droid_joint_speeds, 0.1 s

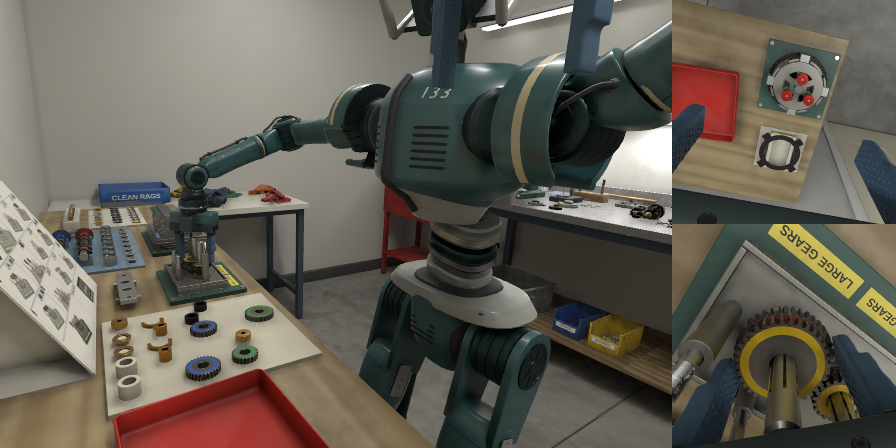R joints 54 85 -76 96 85 -69 -39, 367 -500 54, 0 0 -100, -77 63 0, 69. L joints 5 126 29 117 -43 98 -141, 289 300 433, 0 0 -100, 0 100 0, 110. Torso joints 476. Base. Camera 564 515 379, -50 -83 -23, -86 51 3

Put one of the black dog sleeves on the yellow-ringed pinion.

[0.09, 0.09, 0.09, 0.10, 0.05, -0.17, 0.00, 0.30, 0.01, -0.01, 0.00, 0.00, 0.00, 0.00, 0.00, 0.00, 0.000, 0.000, 0.000, 0.00]
